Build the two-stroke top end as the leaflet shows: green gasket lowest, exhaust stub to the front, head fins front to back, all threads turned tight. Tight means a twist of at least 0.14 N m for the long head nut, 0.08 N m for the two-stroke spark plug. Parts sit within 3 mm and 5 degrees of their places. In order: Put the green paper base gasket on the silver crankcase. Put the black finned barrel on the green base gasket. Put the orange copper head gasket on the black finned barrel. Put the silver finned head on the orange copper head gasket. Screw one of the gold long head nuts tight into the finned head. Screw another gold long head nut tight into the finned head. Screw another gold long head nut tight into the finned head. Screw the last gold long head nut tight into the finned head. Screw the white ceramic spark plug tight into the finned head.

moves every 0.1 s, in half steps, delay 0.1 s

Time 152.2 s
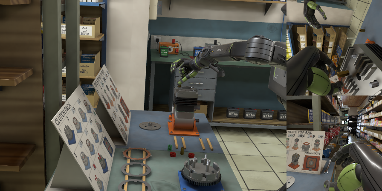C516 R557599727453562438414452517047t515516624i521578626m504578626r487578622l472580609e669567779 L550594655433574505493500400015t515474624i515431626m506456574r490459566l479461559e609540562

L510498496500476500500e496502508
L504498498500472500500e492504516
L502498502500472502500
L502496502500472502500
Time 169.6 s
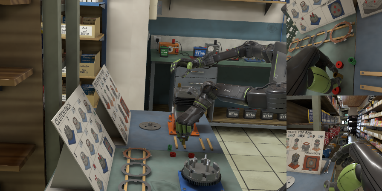C516 R557599727453562438414452517047t515516624i521578626m504578626r487578622l472580609e669567779 L550633581500600500585500552001t515465624i516442625m506456564r490459557l478459552e623577537

L514406552500510500500
L514406550500510500500i502510497r500499499
L514406548500510500500e476460522
L514406550500510500500e474456528
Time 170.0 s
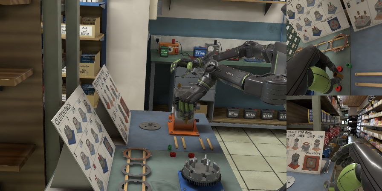C516 R557599727453562438414452517047t515516624i521578626m504578626r487578622l472580609e669567779 L553613593500600500589500546001t515464624i516441625m506455562r490458556l478458551e620570539

L514406552500510500500e474456530
L514408554500510500500e474458534
L516418562500512500500e472460542
L520432574500512500500
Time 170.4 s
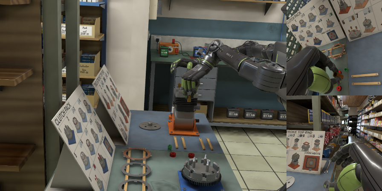C516 R557599727453562438414452517047t515516624i521578626m504578626r487578622l472580609e669567779 L556593604499600500592501539001t515464624i516441626m506455562r490457556l478458551e615560545

L524456586500512500500
L526478596500512500500e466480568
L526498600500512500500e470472572
L524510596500510500500e474478570
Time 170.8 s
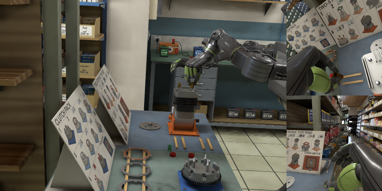C516 R557599727453562438414452517047t515516624i521578626m504578626r487578622l472580609e669567779 L561586624499600500595501530001t515464624i516441626m506455562r490457556l478458551e608555558

L522514580502508500500e480490560
L518512560502506500500
L510504530
hold
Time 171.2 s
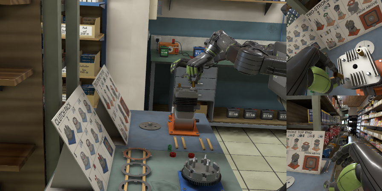C516 R557599727453562438414452517047t515516624i521578626m504578626r487578622l472580609e669567779 L565589640499600500597501525001t515464624i516441626m506455562r490457556l478458551e604551571

L502498498t502489496i501511496
hold
hold
L504500498
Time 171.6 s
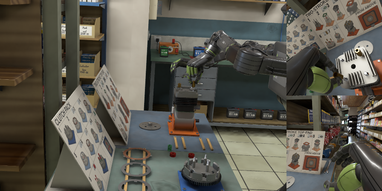C516 R557599727453562438414452517047t515516624i521578626m504578626r487578622l472580609e669567779 L564589641499600500597501525001t516464624i516441625m506455562r490457556l478458551e603552572

L506502498498500502500
L508506498
L506508498500500502500
L504508498500500502500
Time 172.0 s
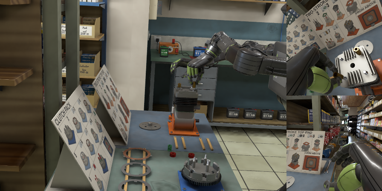C516 R557599727453562438414452517047t515516624i521578626m504578626r487578622l472580609e669567779 L565590641499600499597502525001t516464624i516441625m506455562r490457556l478458551e603552572

L502508498
L502510498
L504510498
L504508498
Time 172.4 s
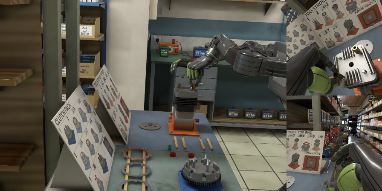C516 R557599727453562438414452517047t515516624i521578626m504578626r487578622l472580609e669567779 L565592641498600499597502525001t516464624i516441625m506455562r490457556l478458551e603553572

L502508496
L502498498
hold
hold
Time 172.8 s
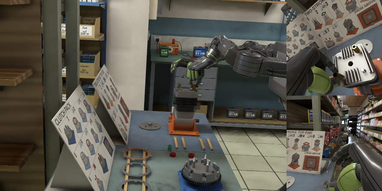C516 R557599727452562438414452517047t515516624i521578626m504578626r487578622l472580609e669567779 L566593641498600499597502525001t516465624i516442625m506455562r490457556l478458551e603554572

L502498496
hold
hold
L500498498
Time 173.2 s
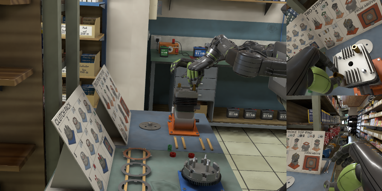C516 R557599727453562438414452517047t515516624i521578626m504578626r487578622l472580609e669567779 L565593641498600499597502525001t516465624i516442625m506455562r490457556l478458551e603554572

L500500498
L502500496
hold
L504498496
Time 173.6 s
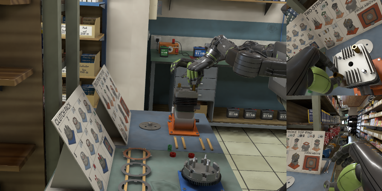C516 R557599727453562438414452517047t515516624i521578626m504578626r487578622l472580609e669567779 L565593641498600499597502525001t516465624i516442625m506455562r490457556l478458551e603554572

L506498498
hold
L504498502
L502498502
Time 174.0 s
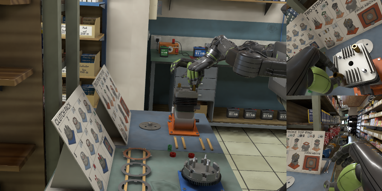C516 R557599727453562438414452517047t515516624i521578626m504578626r487578622l472580609e669567779 L565593641498600499597502525001t516464624i516441625m506455562r490457556l478458551e603554571

L500498500
L500498498
L500500496
L502500496
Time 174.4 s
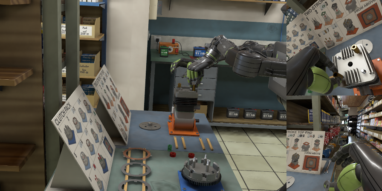C516 R557599727453562438414452517047t515516624i521578626m504578626r487578622l472580609e669567779 L565593641498600499597502525001t516464624i516441625m506455562r490457556l478458551e603554572

L504498496
hold
hold
hold
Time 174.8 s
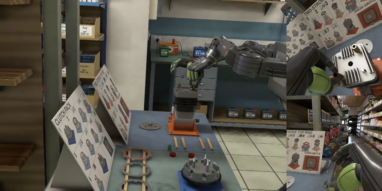C516 R557599727453562438414452517047t515516624i521578626m504578626r487578622l472580609e669567779 L565594641498600499597502525001t516464624i516441625m506455562r490457556l478458551e603554572

hold
hold
L504498496
hold
hold
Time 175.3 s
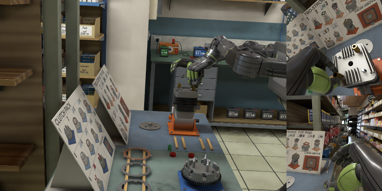C516 R557599727453562438414452517047t515516624i521578626m504578626r487578622l472580609e669567779 L565594641498600499597502525001t516464624i516441625m506455562r490457556l478458551e603554572

Lt500489497
hold
hold
L502502498
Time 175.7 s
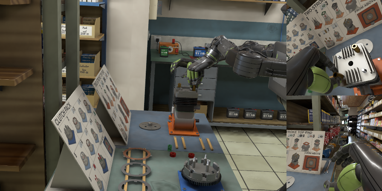C516 R557599727453562438414452517047t515516624i521578626m504578626r487578622l472580609e669567779 L565594640498600499597502525001t515464624i516441625m506455562r490457556l478458551e603554571

L502506498
L502506498
L504504498
hold
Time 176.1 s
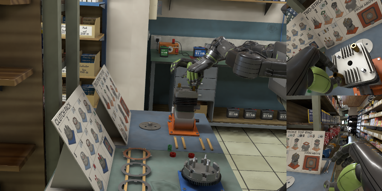C516 R557599727453562438414452517047t515516624i521578626m504578626r487578622l472580609e669567779 L565595641498600499597502525001t515464624i516441625m506455562r490457556l478458551e603555571

L502496498
L504496498
hold
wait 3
L502496496502546498500
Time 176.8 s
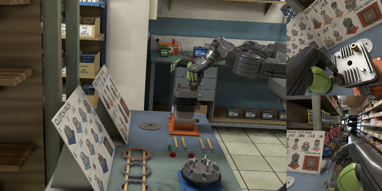C516 R556599727453562438414452517047t515516624i521578626m504578626r487578622l472580609e669567779 L565595641498600499597502525001t515464624i516440625m506455562r490457556l478458551e603555571

L500496496502592496500t502485494i503518493m500500501
L502496496502608498500t503480492i504522491
L502494498502608500500i504523491e528516436
L502494498502604500500t502480492i504523490e524506452
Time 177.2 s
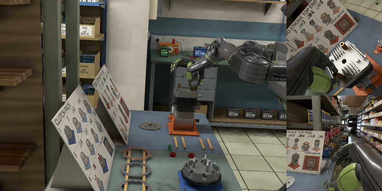C516 R557599727453562438414452517047t515516624i521578626m504578626r487578622l472580609e669567779 L565595640500600499596500473000t516463624i516441625m506455563r490457556l478458551e607558559

L502494500502598500500m500500499
L504494500502594500500
L504494500504594500500t506480492
L504494500504594500500
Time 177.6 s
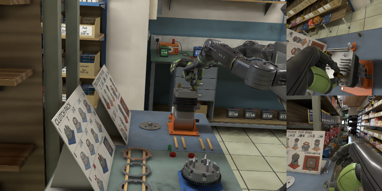C516 R556599727453562438414452517047t515516624i521578626m504578626r487578622l472580609e670567779 L565595640500600499553499416000t512463624i521442625m506455563r490457556l478458551e610561553

L504494500502600500500t509479492
L506496500502598500500t507484494i498517492
L506494500502568500500t502494498i499506498
L506494498500532500500t499500500i501499500
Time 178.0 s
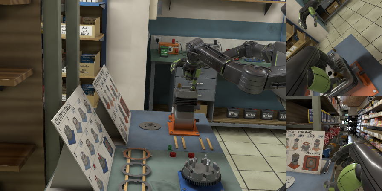C516 R556599727453562438414452517047t515516624i521578626m504578626r487578622l472580609e670567779 L565595640501600500485500401000t513464624i520443625m506455562r490457556l478458551e606566563

L506494496500514502500t499502499i502497500
L504496496500500502500t499503499i501495500
L502500496498458500500t501505499i498494500m500501505r500500503l501502502e512490466
L500502496498414500500t502505500i496496500m500501506r500501504l500501503
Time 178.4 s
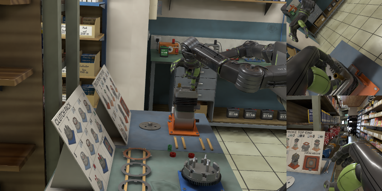C516 R557599727453562438414452517047t515516624i521578626m504578626r487578622l472580609e670567779 L565594641500600501471501404005t512468624i521440625m506455562r490457556l478458551e604566566

L502500496498400500500t503502501m500500506r500502507l501502506
L504498498500402500500i497499500m500500506r500501504
L502498498500406500500i498499500m500500506r499499503l500500503
L502498498500408500500m500500502r500500502l500500502e504482492
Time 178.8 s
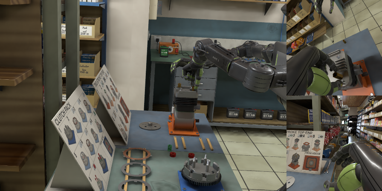C516 R557599727453562438414452517047t515516624i521578626m504578626r487578622l472580609e669567779 L565595640501600499527499404011t514472624i517436625m506456569r490459562l479461556e609562554

L502498500500404502500i499500500m500500502r500500502l500500502e492510516
L502498500500396502500e478514538
L502498498500390500500t500495500i500504500r500501502
L502496498500388500500
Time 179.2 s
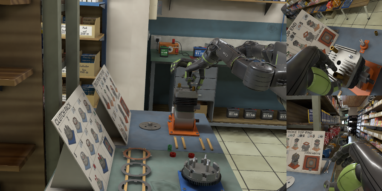C516 R557599727453562438414452517047t515516624i521578626m504578626r487578622l472580609e669567779 L565595640500600500588500453010t515471624i515435625m507457574r490459565l478461559e608562556

L502498498500400500500t500495500i500504500
L502498498498438500500t500495500i500504500
L502498496498472500500t500495500i500504500
L504500496498488500500t500500499i500505500e496486514
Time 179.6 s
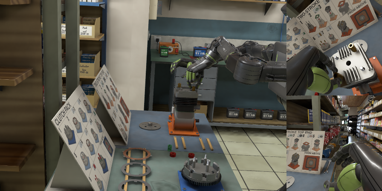C516 R557599727453562438414452517047t515516624i521578626m504578626r487578622l472580609e669567779 L565594641499600501598500518003t515466625i516440625m507456574r490460566l478461559e603560570

L502500496500504500500t501493497i501506498r500500499
L502500496500550498500t502484494i503514494m500500497r500500497l501500498e514496458
L504500496500592498500t502479492i503518492
L504498496500610500500t502478492i503518492m500500497r500500497l501500497
